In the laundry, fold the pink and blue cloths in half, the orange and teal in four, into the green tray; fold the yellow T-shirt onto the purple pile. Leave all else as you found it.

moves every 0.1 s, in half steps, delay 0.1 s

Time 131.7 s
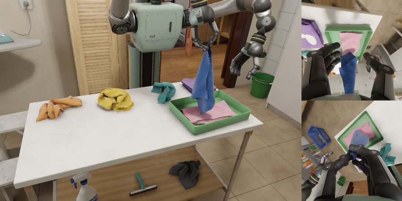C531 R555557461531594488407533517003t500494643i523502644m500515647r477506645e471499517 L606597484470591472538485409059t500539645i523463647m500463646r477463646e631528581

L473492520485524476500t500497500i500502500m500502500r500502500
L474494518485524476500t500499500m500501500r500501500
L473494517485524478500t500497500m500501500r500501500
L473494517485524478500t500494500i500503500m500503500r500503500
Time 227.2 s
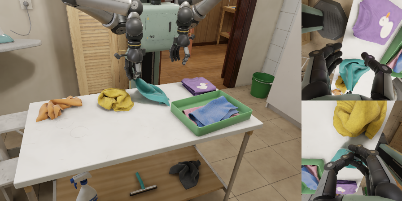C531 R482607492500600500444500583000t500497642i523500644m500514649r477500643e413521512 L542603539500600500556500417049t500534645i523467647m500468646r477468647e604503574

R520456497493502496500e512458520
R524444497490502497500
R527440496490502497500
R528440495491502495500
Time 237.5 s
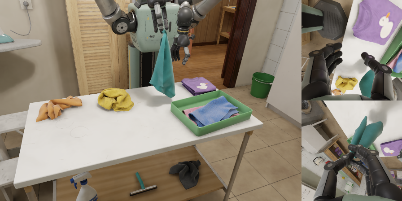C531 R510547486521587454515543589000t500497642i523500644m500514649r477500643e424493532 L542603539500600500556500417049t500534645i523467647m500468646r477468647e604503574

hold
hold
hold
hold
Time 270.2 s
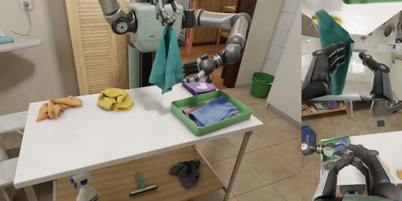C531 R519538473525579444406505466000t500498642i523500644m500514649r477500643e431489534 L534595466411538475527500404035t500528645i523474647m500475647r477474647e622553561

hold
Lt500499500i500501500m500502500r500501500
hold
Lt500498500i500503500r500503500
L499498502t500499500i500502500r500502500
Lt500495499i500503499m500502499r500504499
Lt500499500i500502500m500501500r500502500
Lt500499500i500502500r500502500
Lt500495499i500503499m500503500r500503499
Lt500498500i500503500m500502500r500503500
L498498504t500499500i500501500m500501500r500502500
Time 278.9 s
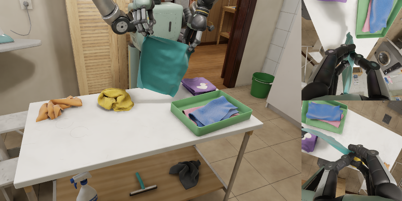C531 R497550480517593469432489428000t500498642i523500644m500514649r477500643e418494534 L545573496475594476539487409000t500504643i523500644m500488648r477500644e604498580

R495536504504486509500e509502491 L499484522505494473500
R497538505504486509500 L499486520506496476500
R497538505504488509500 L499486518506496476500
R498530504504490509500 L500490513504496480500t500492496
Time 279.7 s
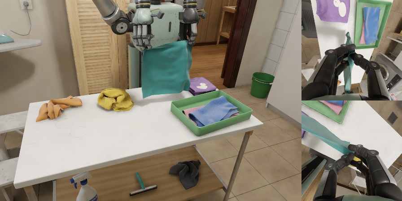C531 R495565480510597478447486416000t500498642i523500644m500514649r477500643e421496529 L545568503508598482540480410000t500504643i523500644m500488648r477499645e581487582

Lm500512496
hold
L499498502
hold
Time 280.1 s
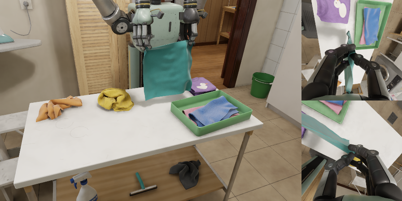C531 R495565480510597478447486416000t500499642i523500644m500513648r477500643e421496529 L546568503509598482540480410000t500504643i523500644m500488648r477499645e581487582

L501498503
hold
hold
hold
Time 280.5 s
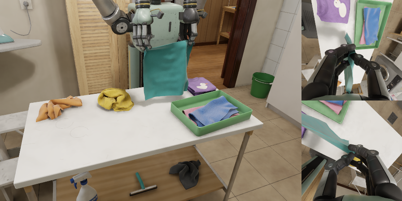C531 R495565480510597478447486416000t500499642i523500644m500513648r477500643e421496529 L546568502508598482540480410000t500504643i523500644m500488648r477499645e580487582

hold
hold
hold
hold
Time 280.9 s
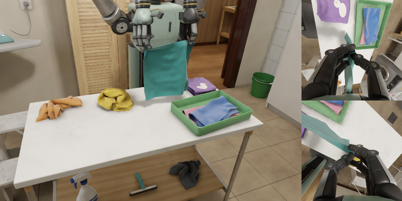C531 R495565480510597478447486416000t500499642i523500644m500513648r477500643e421496529 L546568502508598482540480410000t500504643i523500644m500488648r477499645e580487582

hold
hold
hold
hold
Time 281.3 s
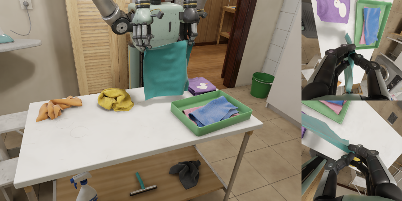C531 R495565480510597478447486416000t500499642i523500644m500513648r477500643e421496529 L546568502508598482540480410000t500504643i523500644m500488648r477499645e580487582

hold
hold
R509500491 L507500490
R515504476502500501500 L517504477502500501500
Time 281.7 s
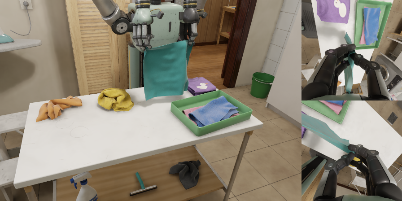C531 R495565480510597478447486416000t500499642i523500644m500513648r477500643e421496529 L546568502508598482540480410000t500504643i523500644m500488648r477499645e580487582

R519512469504500502500 L522514468504500502500
R519520469504498502500 L519522469504500502500
R512530482505500503500 L512530482505500503500
R503536499505500503500 L503536499505500503500
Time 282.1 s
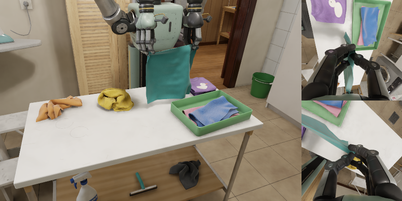C531 R499569473509598481448488416000t500499642i523500644m500513648r477500643e427496525 L549572495507599485540483410000t500504643i523500644m500488648r477499645e579490577

R497536510505500503500 L499538511505500503500
R493536517507500504500 L496536516505500503500
R490532527509500505500 L491532525505500503500
R487528536510500503500 L487530536505500503500
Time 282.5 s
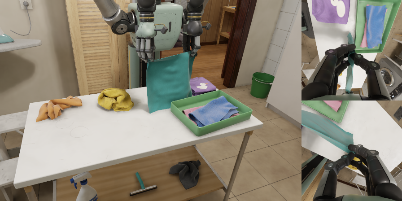C531 R498577475506599486448491415000t500499642i523500644m500513648r477500643e429499522 L549580497505599489540488409000t500504643i523500644m500488648r477500645e582493573

R484524542510500503500e488504501 L484524543505500503500
R483522545509500505500 L483522545505500503500
R484522543509500505500 L484524543505500503500e512504499
R484524539509500505500 L485526540505500503500e510504498
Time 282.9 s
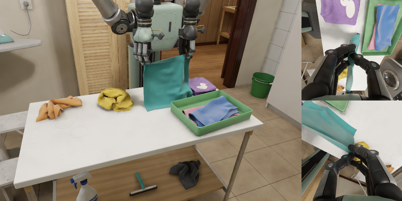C531 R494583484503600493448496415000t500499642i523500644m500513648r477500643e426500521 L545586506503600493540493409000t500504643i523500644m500488648r477500645e586495573

R485526537509500505500 L486524538505500503500
R485524537512500504500 L484524539505500503500
R486522538512500504500 L485524537504500502500
R486524538509500505500i500499499 L486524538504500502500
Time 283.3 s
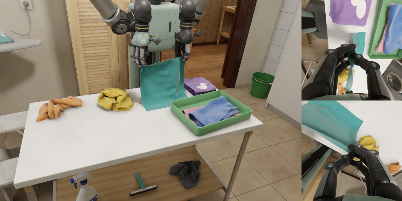C531 R490589492500600501448501414000t500499642i523500644m500513648r477500643e423502520 L541592514501600497540497409000t500504643i523500644m500488648r477500645e589496573

R484526539509500505500 L485526540505500503500
R485526537509500505500 L486526538505500503500
R486526535511500506500 L486528535506500501500
R488528535512500504500 L486530535506500501500
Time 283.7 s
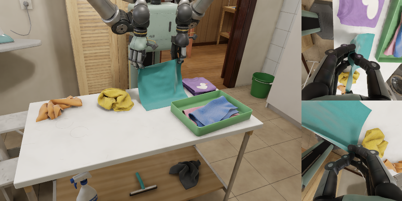C531 R487595500496600508448505414000t500499642i523499644m500513648r477500643e421505519 L538598522500600501540501408000t500504643i523500644m500488648r477500645e592498571

R488530535512500504500 L486530535505500503500
R486530534511500506500 L488530535505500503500e507514490
R486530534511500506500e505510491 L488530535505500503500e504514488
R487530532511500506500e503510490 L487530532505500503500e504516484
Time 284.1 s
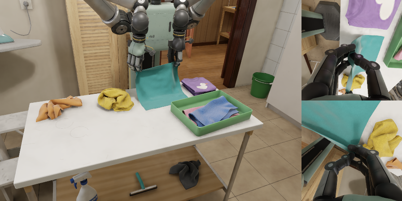C531 R484602507493598516448510415000t500499642i523499643m500513648r477500643e420508516 L535605530498600505540505409000t500504643i523500644m500488648r477500644e593501569

R490524527509500505500e504510488 L490524527505500503500e503514486
R494518520e503510490 L494518520504500502500
R498508512502500501500e501504494 L497510510
Re502502496 L500502504
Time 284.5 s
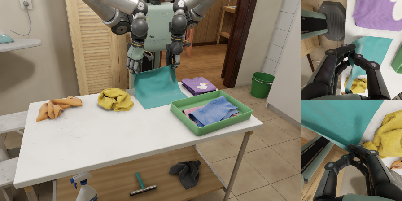C531 R482607512490597521448513416000t500499642i523499643m500513648r477500643e421510515 L532610534497600508540509409000t500504643i523500644m500488648r477500644e593504566

R501498503
hold
L501498503
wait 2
R504500493 L505500496502500501500
R509502484498500499500 L508502489
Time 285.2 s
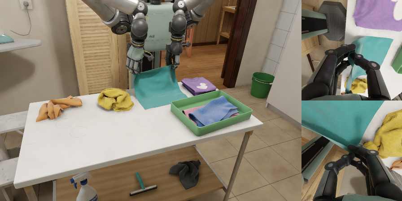C531 R482607512490597522448514416000t500499642i523499643m500513648r477500643e421510514 L532610535497600508540509409000t500504643i523500644m500488648r477500644e593504566

R511506474495500497500 L511504479
R514510469493500496500 L515506472
R515510467493500496500 L516508470502500501500
R516512466492500498500 L516510470
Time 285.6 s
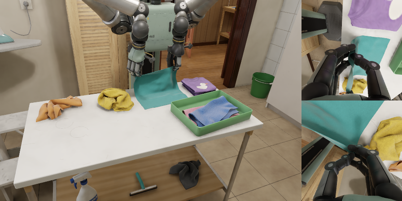C531 R484609506492598519448512415000t500499642i523499643m500513648r477500643e423511513 L535611530497600509540510409000t500504643i523500644m500488648r477500644e593505565

R517514468e517520477 L516512470504500502500
R516514470 L517514468505500503500
R515516467 L518518467505500503500
R515518467 L517518468507500504500i500501500
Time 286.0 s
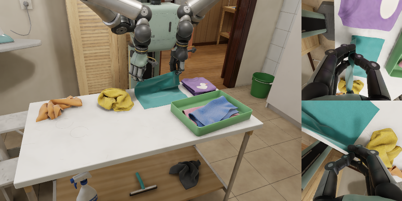C531 R487612498493598516448510415000t500499642i523499643m500513648r477500643e426514509 L538614522495599513540514409000t500504643i523500644m500488648r477500644e593508561

R516518470 L517520468507500504500
R516518470 L516522470505500503500
R516520470 L514522469505500503500
R515522472 L516522470505500503500
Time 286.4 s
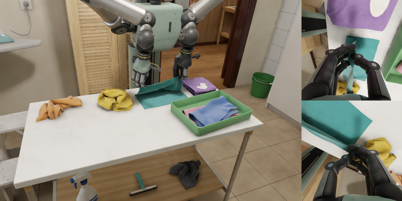C531 R491617491493598516448510415000t500499642i523499643m500513648r477500643e432516505 L541619515492598518539520410000t500504643i523501644m500488648r477500644e591513557

R512524473 L515524472505500503500
R511524474 L514526474505500503500
R510520481e515526481 L511520479504500502500
R509514487e507528483 L509514487
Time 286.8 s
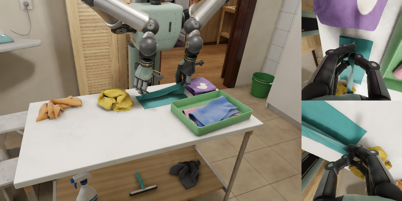C531 R493621485493598516448510415000t500499642i523499643m500513648r477500643e438519502 L544624509491597522539524411000t500504643i523501644m500488648r477500644e588519552

R503506495 L505506496500498500500
R502500501
L501498503500500500500
hold
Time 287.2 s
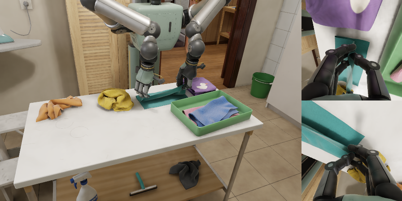C531 R495624482493598516448510415000t500499642i523499643m500513648r477500643e438523500 L545627506490597524539526412000t500504643i523501644m500488648r477500644e587521551

hold
hold
R503502499498500499500 L501500503498500499500
R505506496496500498500 L502502501494500499500
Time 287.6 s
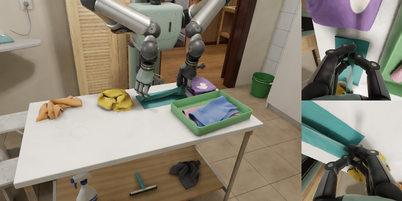C531 R495624482493598516448510415000t500499642i523499643m500513648r477500643e438523500 L545627506490597524539526412000t500504643i523501644m500488648r477500644e587521551

R506510492495500497500 L505506498490500497500e501494503
R507514488493500496500 L507510495488500493500
R507516488493500496500 L505512496488500493500
R507518488492500498500 L503514495487500495500
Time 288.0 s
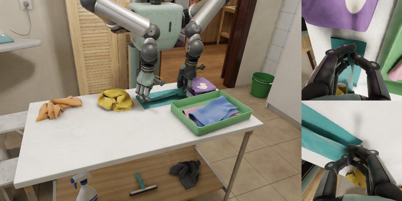C531 R496627479495599512448508415000t500499642i523499643m500513648r477500643e438524499 L546629504493598517540518410000t500504643i523501644m500488648r477500644e587520551

R506518489494500499500 L506516494488500496500
R505518491495500497500e500522491 L506514494490500497500
R504516493495500497500e494526490 L504514497491500495500
R502510496e498520492 L503510499493500496500
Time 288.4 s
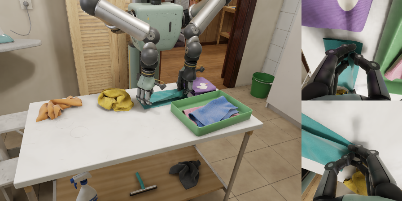C531 R497631476497600508448505415000t500499642i523499643m500513648r477500643e438527498 L547632503496599510540511409000t500504643i523501644m500488648r477500644e588520551

R501504498e501512494 L502504501
hold
hold
hold
hold
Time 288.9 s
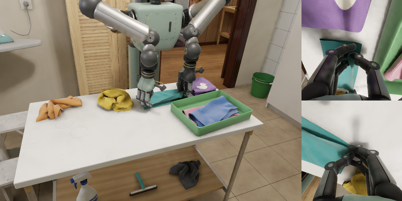C531 R497633475497600507448504415000t500499642i523499643m500513648r477500643e437530497 L547634502497600507540507409000t500504643i523501644m500488648r477500644e588521551

hold
L504498502
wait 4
L502498501498500499500
R499496502t500502498i500503501m500490496r500502501 Lt500496498i500497500m500509496r500498500
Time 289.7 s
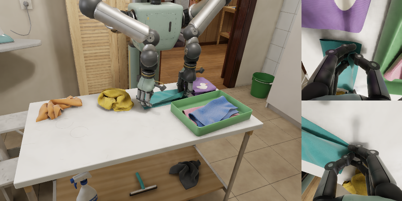C531 R497633475497600507448504414000t500499642i523499643m500513648r477500643e438530497 L547634502497600507540507409000t500504643i523501644m500488648r477500644e588521551

Rt500497501i500506502m500492497r500505502 L502496501498500499500t500501500i500494501m500507497r500496501
R499496502t500489503i500511503m500498498r500511503 L503496499496500498500t500508502i500488503m500501499r500490502
R499496502t500492502i500507502m500496498r500507502 L503496499t500506502i500493502m500504498r500494502
Rt500490502i500507502m500500499r500507502 L503496499496500500500t500509502i500492501m500500498r500493501
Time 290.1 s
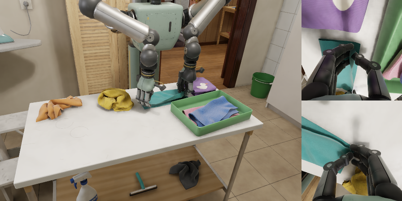C531 R497633475497600507448504415000t500493644i523506646m500510647r477506646e437530497 L548633501499600505540505409001t500508644i523494646m500489647r477493646e588520551

R502496501t500496501i500502501m500501500r500502501 L503496499t500504501i500497500m500500499r500497500
R502494501t500495500i500505500m500504500r500505500 L503496499496500498500t500505500i500495500m500496500r500495500
Rt500499500i500502500m500502500r500502500 Lt500502500i500498501m500498501r500498500
R499496502t500496500i500505500m500504500r500505500 L501496498498500499500t500504500i500495500m500495500r500495500
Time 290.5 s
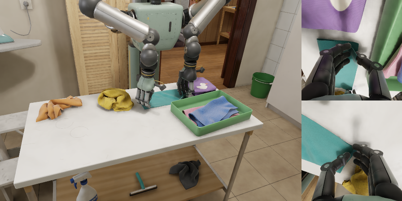C531 R497632475497600507448504415007t500487645i523511646m500512647r477511646e437530497 L548633500499600503540503408007t500514645i523488646m500489646r477488646e588519552

R499496502t500498500i500502500m500502500r500502500 L503496499496500498500t500502500i500498500m500498500r500498500
Rt500495500i500505500m500505500r500505500 L503498499t500505500i500495500m500495500r500495500
Rt500493500i500506500m500506500r500506500 L502498501t500507500i500493500m500493500r500493500
Rr500506500 Lt500508500i500492500m500492500r500492500
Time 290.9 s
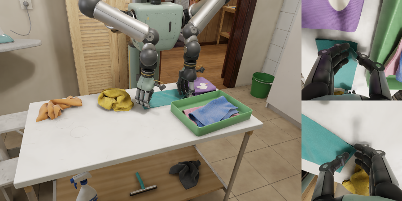C531 R497632475497600507448504415014t500483645i523515647m500515647r477515647e437529497 L548633500500600501540501408015t500517645i523484646m500485646r477484646e588519552

Lm500494500
Rm500502500 Lt500504500
hold
hold
R500492500t500499500i500501500m500501500r500501500 L502494501t500502500i500499500m500498500r500499500
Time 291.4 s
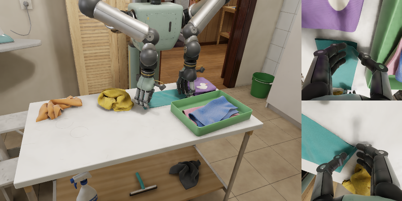C531 R497632475497600507448504415024t500478645i523520647m500520647r477520647e437529497 L548632500500600501540501408029t500524645i523477646m500478646r477477646e588519552

R500486500t500498500i500502500m500502500r500502500 L502488496i500498500r500498500
R498478499t500497500i500503500m500503500r500503500 L502478496t500503500i500497500m500497500r500497500
R496470498498502499500t500499500i500502500m500501500r500501500 L504472497t500501500i500498500m500499500r500498500
R495460497496512498500t500497500i500504500m500503500r500503500 L506464501t500503500i500497500m500498500r500498500
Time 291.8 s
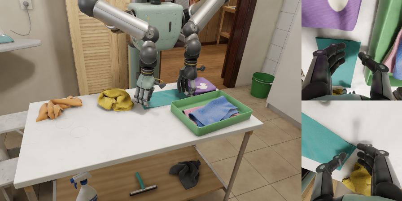C531 R496629474497600507448504415028t500476645i523522647m500522647r477522647e437528498 L549629499500600501540501408033t500526645i523475646m500475646r477475647e587518552

R492454498494522499500t500498500i500502500m500501500r500501500 L508456506t500502500i500499500
R488446498494526499500t500495500i500504500m500505500r500504500 L514448512t500503500i500498500m500497500r500498500
R487438495494526499500t500499500i500501500m500501500r500501500 L519442515t500501500m500498500
R488446498494522499500t500496500i500504500m500504500r500504500 L517450516499500502500t500501500i500498500r500498500
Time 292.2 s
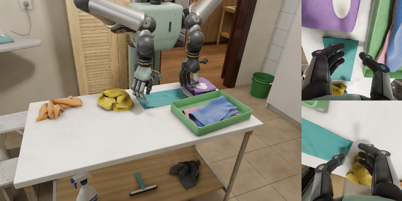C531 R494618473500600503435502424034t500473645i523525647m500525647r477525647e431525501 L551619500500600501540501408038t500529645i523473647m500473647r477473647e589513556

R489458499496516500500 L511460513i500499500m500499500
R495476497 L507478508500500500500
R498492499500502500500i500501500
hold
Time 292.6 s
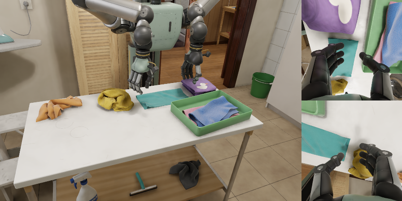C531 R492611472500600500428500430039t500471645i523528647m500528647r477528647e428522503 L553613502500600500540500408039t500529645i523472647m500472647r477472647e592508561

hold
hold
hold
R503498504
R503498504
